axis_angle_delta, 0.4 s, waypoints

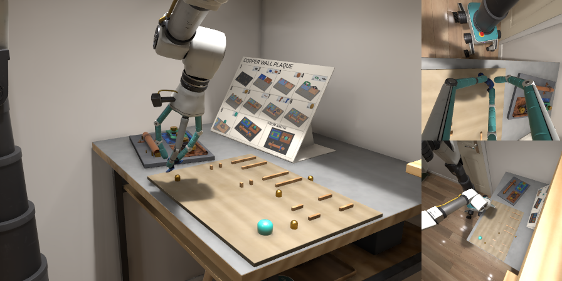R 324 -228 82, 0 41 -91, 67 68 31, 22, tips 0 -19 200, 11 7 198, -17 11 200. Base. Camera -273 -927 406, 69 66 -29, 69 -73 -1

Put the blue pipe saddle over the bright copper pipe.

position: 6.9 12.0 0.1; rotation: 0.32 0.07 -0.95 29.4; gripper: 0.7; thumb: 0.0 0.4 -0.1; index: 0.0 -0.1 0.0; middle: 0.5 -0.6 -0.2
base: 0.0 0.0 0.0
